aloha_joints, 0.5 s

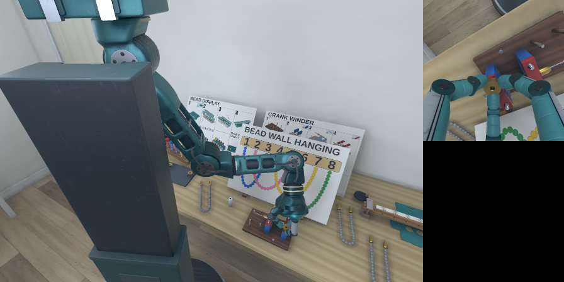R joints 86 22 73 -40 -92 -96, 41 -432 78, 0 0 -100, 99 13 0, 18, tips 0 -18 152, 14 8 151, -15 9 152. Torso joints 840. Base. Camera -426 -240 738, 83 10 -56, 10 -99 -3
[1.501, 0.381, 1.280, -0.692, -1.598, -1.672, 0.12, 0.000, -0.018, 0.152, 0.014, 0.008, 0.151, -0.015, 0.009, 0.152, 0.840, 0.000, 0.000, 0.000]

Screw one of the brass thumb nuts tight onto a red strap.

[1.518, 0.522, 1.048, -0.644, -1.868, -1.201, 0.14, 0.000, 0.010, 0.134, -0.019, -0.011, 0.124, 0.021, -0.012, 0.122, 0.840, 0.000, 0.000, 0.000]
